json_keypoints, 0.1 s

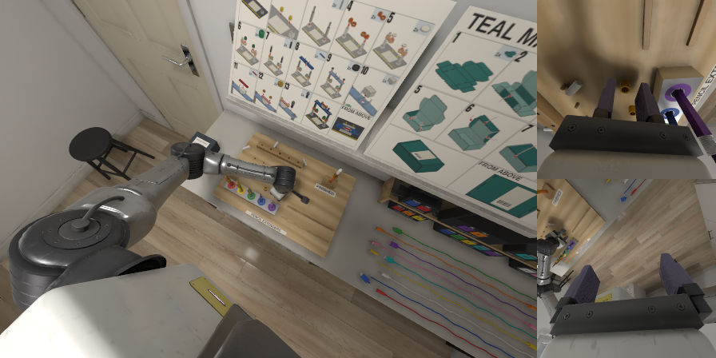R 300 -330 596, 0 0 -100, -39 -92 0, 94. L 420 125 56, 0 0 -100, -99 12 0, 32. Base. Head 37 69. Camera 205 34 814, 29 22 -93, 60 -80 0
{"right": {"points": [299.7, -329.6, 715.6, 322.0, -277.5, 595.4, 277.3, -382.4, 595.8]}, "left": {"points": [420.2, 124.6, 175.5, 393.9, 128.0, 55.6, 445.9, 121.5, 55.5]}, "base": [0.0, 0.0, 0.000], "head": [0.645, 1.201]}

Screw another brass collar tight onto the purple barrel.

{"right": {"points": [299.7, -329.7, 715.9, 322.0, -277.6, 595.7, 277.2, -382.4, 596.0]}, "left": {"points": [420.7, 123.8, 164.5, 394.4, 127.3, 44.6, 446.4, 120.7, 44.4]}, "base": [0.0, 0.1, 0.000]}
